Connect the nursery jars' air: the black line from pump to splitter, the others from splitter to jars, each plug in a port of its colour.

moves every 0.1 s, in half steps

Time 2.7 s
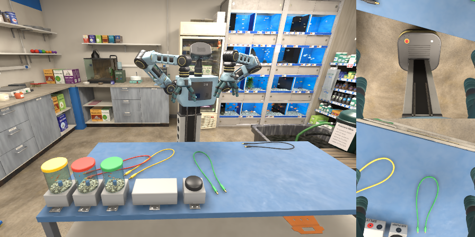C521 R507562500500600500595500530111t519434631i519566631m481566631r481434631e441507539 L572555505499600500405499469112t519566631i519434631m481434631r481566631e627514558

R500498502 L501500504t500499500i500501500m500501500r500499500
R490498501 L501492504t500488500i500512500m500512500r500488500
R473500498 L501480504
R449500493 L500476502t500489500i500511500m500511500r500489500
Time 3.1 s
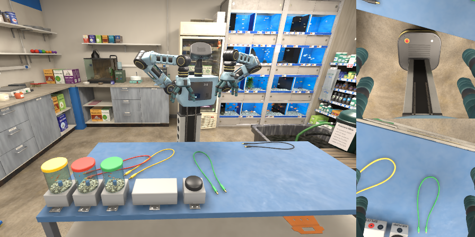C521 R505562500500600500595500530111t519434631i519566631m481566631r481434631e440508539 L573554506499600500405499469095t519555631i519444631m481444631r481556631e627514558

R425500486 Lt500489500i500511500m500511500r500489500
R405498483 Lt500489500i500511500m500511500r500489500
R390498479e434574516 Lt500489500i500511500m500511500r500489500
R390500479 Lt500489500i500511500m500511500r500489500
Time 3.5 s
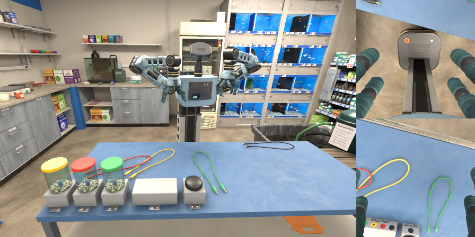C521 R490562497501600500595499530111t519434631i519566631m481566631r481434631e430516542 L572552505499600500405499469071t519543631i519455631m481455631r481545631e626513558

R398500480 Lt500489500i500511500m500511500r500489500
R417500486 Lt500489500i500511500m500511500r500489500
R436500489 Lt500488500i500511500m500511500r500489500
R459500496 Lt500495500i500511500m500511500r500489500
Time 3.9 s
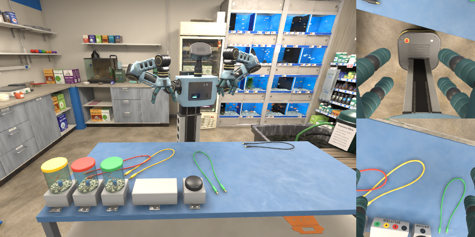C521 R477562494501600500595499530111t519434631i519566631m481566631r481434631e423527543 L572552505499600500405499469045t519529632i519468632m481467632r481533632e626513558

R478498499 Lt500495500i500505500m500505500r500495500
Lt500499499i500502499
Lt500488497i500515496m500515496r500485496
Lt500497499i500504499m500504499r500496499
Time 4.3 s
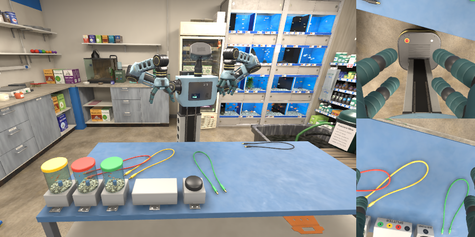C521 R475562493500600500595500530111t519434631i519566631m481566631r481434631e422530543 L572552505499600500405500469029t519522630i519477630m481477630r481523630e626513558

Lt500490497i500516495m500517495r500483495
Lt500505501i500495501m500495501r500505501
hold
hold
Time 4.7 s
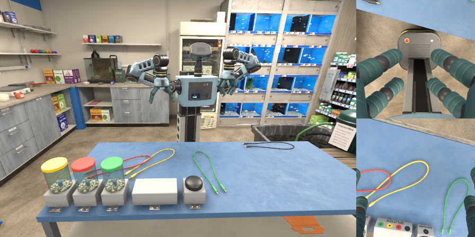C521 R475562493500600500595500530111t519434631i519566631m481566631r481434631e422529543 L572552505499600500405500469031t519525630i519477630m481477630r481523630e626513558

R503498506 L503498506
hold
hold
hold
R501498504
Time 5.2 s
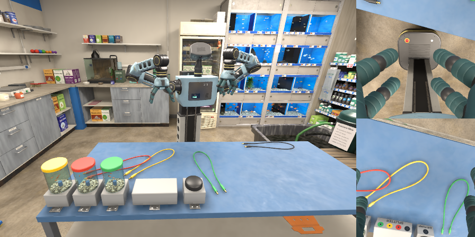C521 R475562494500600500595500530111t519434631i519566631m481566631r481434631e422529544 L572552506499600500405500469035t519526631i519474631m481474631r481526631e626513558

hold
hold
B501499498
B507494488
B517486471
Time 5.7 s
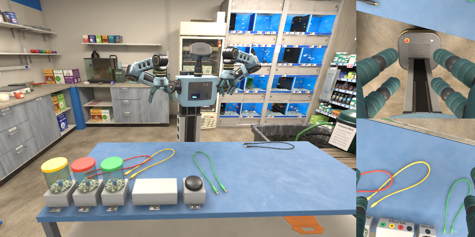C521 R474562494500600500596500529111t519434631i519566631m481566631r481434631e420530544 L571552505499600500405499470035t519526631i519474631m481474631r481526631e625513556

B528477453
B534471442
B535469440
B531473446
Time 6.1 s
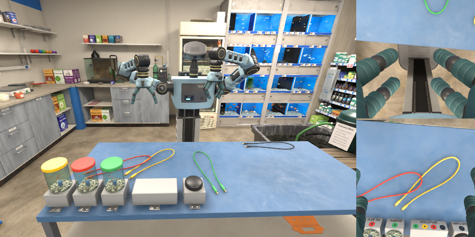C521 R447563486500600501599500512111t519434631i519566631m481566631r481434631e406529546 L545552480500600501401500487035t519526631i519474631m481474631r481526631e610513526

B523480460
B512490479
hold
hold
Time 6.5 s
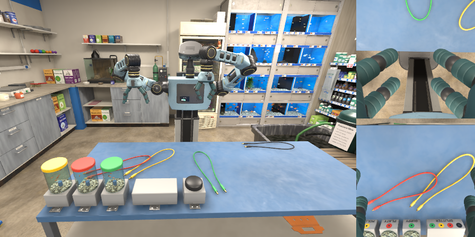C521 R439562487500600500600500506111t519434631i519566631m481566631r481434631e399530549 L536552476500600500400500493036t519526631i519474631m481474631r481526631e602513513

hold
hold
hold
hold
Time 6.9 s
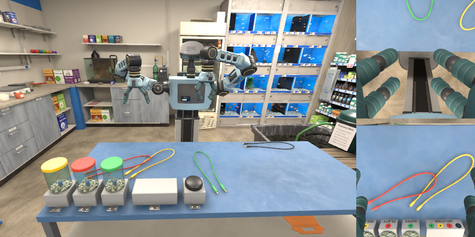C521 R439562487500600500600500506111t519434631i519566631m481566631r481434631e399530548 L536552475500600501400500493036t519526631i519474631m481474631r481526631e601513513

hold
hold
hold
hold
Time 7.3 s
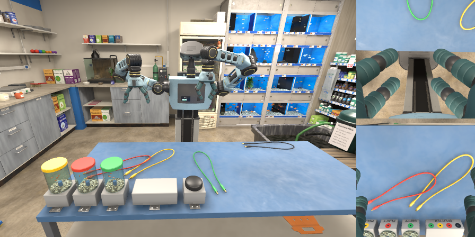C521 R439562487500600500600500506111t519434631i519566631m481566631r481434631e399530548 L537552476499600500400499493036t519526631i519474631m481474631r481526631e601513513

hold
hold
L499502506503500504500
L490506512505500509500
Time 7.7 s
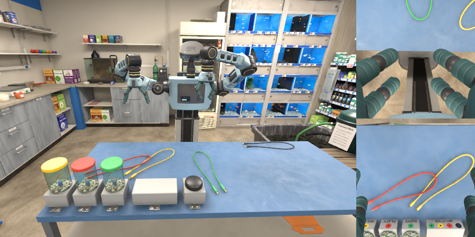C521 R439562487500600500600500506111t519434631i519566631m481566631r481434631e399530548 L536552476499600501400499493036t519526631i519474631m481474631r481526631e601513513

L475510520513498518500
L458514528522496529500
L439516539532492540500
L426512551544490550500e515540478
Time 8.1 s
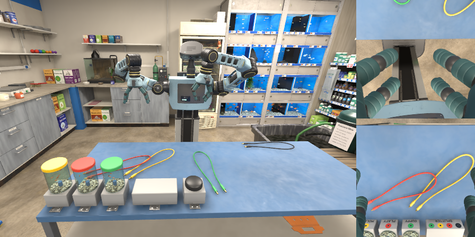C521 R439562487500600500600500506111t519434631i519566631m481566631r481434631e399530548 L530554479486599510401487490036t519526631i519474631m481474631r481526631e602516511

L414502561553484559500e519548475
L404484566566478567500e520558473
L400460567579470576500e526572470
L403430556594462580500e528582472
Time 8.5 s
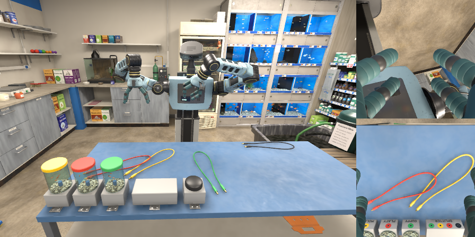C521 R439562487500600500600500506111t519434631i519566631m481566631r481434631e399530548 L512551490448576540415458468036t519526631i519474631m481474631r481526631e605524507

L415402538611454581500e533594473
L434376505628448579500e533604477
L458360464646444576500e536614483
L490360413663442570500e537622491
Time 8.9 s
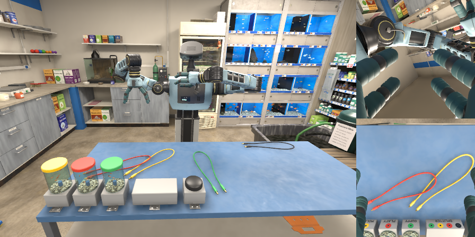C521 R439562487500600500600500506111t519434631i519566631m481566631r481434631e399530548 L500531491415512551448468421036t519526631i519474631m481474631r481526631e610539503

L522380357683444565500e536628501
L556422310698448559500e536632511
L583476276711456551500e538628523
L602538265723468545500e535622531
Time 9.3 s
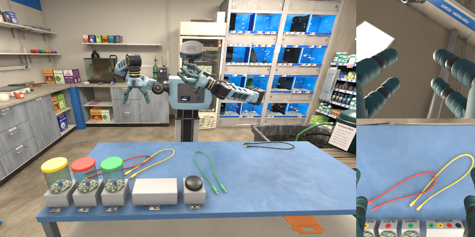C521 R439562487500600500600500506111t519434631i519566631m481566631r481434631e399530548 L508517461412452502471550418036t519526631i519474631m481474631r481526631e616557504

L608600279731484544500e534606538
L605656313734498543500
L598702365732506542500e534594554
L604714419712508530500e533590560
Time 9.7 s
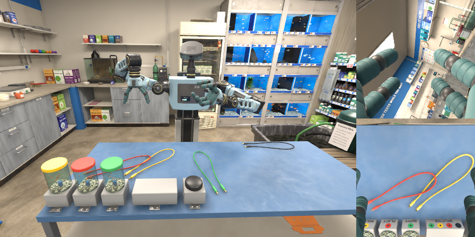C521 R439562487500600500600500506111t519434631i519566631m481566631r481434631e399530548 L525540430423470444454587516036t519526631i519474631m481474631r481526631e622572511

L622696464671504508500e532584566
L650660501625504484500e532572570
L672630532590508465500e534556572
L687610566571516458500e535544574
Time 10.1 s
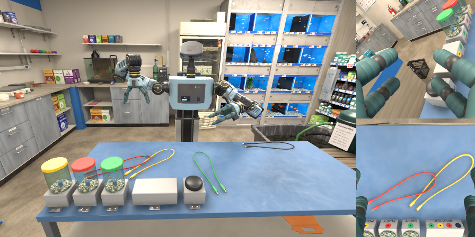C521 R439562487500600500600500506111t519434631i519566631m481566631r481434631e399530548 L544565428422513439457560568036t519526631i519474631m481474631r481526631e627584522

L694594602558526455500e533536574
L695584636553538460500e534530580
L691584663548544469500e531530589
L665592664545540488500e524534598
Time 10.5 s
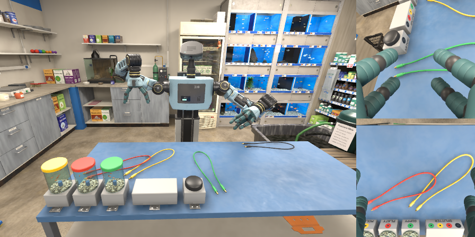C521 R439562487500600500600500506111t519434631i519566631m481566631r481434631e399530548 L574580447420546461481543588036t519526631i519474631m481474631r481526631e633590535

L630600649539528505500e517536603
L599602627535516515500
L581596614529508520500
L570586607525502521500e506512602
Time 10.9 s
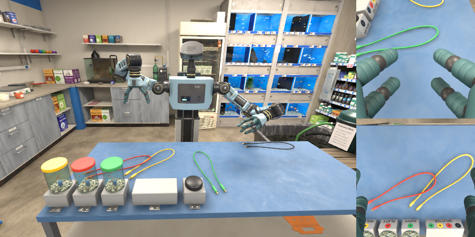C521 R440562487500600500600500506111t519434631i519566631m481566631r481434631e399530548 L593596470414546480491524597036t519526631i519474631m481474631r481526631e635596553

L565574604523500519500e508500600
L561562602520498515500e509490594
L559550599518498514500e508482586
L553540591516498512500e507476580
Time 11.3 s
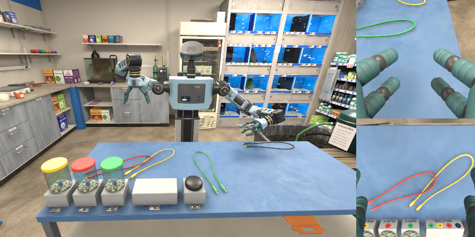C521 R440562487500600500600500506111t519434631i519566631m481566631r481434631e399530548 L604607488409538484488511599036t519526631i519474631m481474631r481526631e636596569

L549530586514498510500e506472570
L543522577511498508500e507470562
L538516571511498507500e506468554
L533512562509498505500e507468548
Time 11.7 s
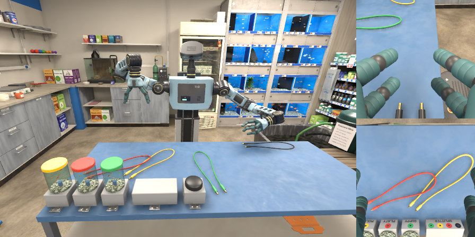C521 R440562487500600500600500506111t519434631i519566631m481566631r481434631e399529548 L610610500407534485486504599036t519526631i519474631m481474631r481526631e636592580

L528508555507498505500e506470540
L523504545507500503500e505474532
L518502538505500503500e504476526
L514500530e503482518
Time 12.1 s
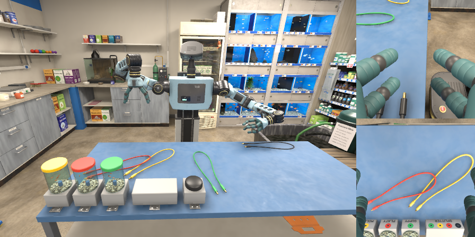C521 R440562487500600500600500506111t519434631i519566631m481566631r481434631e399529548 L614611507407533486485501599036t519526631i519474631m481474631r481526631e637587585

L511500523502500502500e502486514
hold
hold
hold
hold
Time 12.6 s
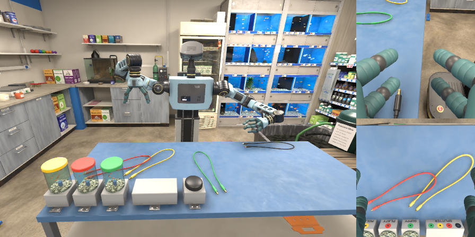C521 R440562487500600500600500506111t519434631i519566631m481566631r481434631e399529548 L615611509406532486485500599036t519526631i519474631m481474631r481526631e637586587

hold
hold
L496498503
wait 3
L509494491
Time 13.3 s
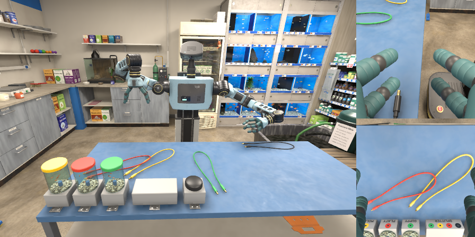C521 R440562487500600500600500506111t519434631i519566631m481566631r481434631e399529548 L615611509406533486485500599036t519526631i519474631m481474631r481526631e637586587

L517490477
L515500465
L506514459
L493526467
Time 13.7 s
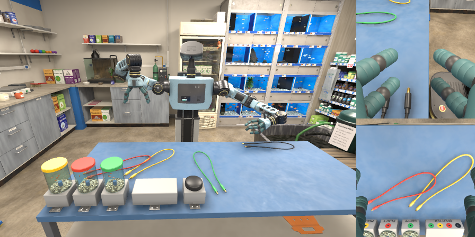C521 R440562487500600500600500506111t519434631i519566631m481566631r481434631e399529548 L617611504406532486486500599036t519526631i519474631m481474631r481526631e639585583

L487530480
L487522492
hold
hold
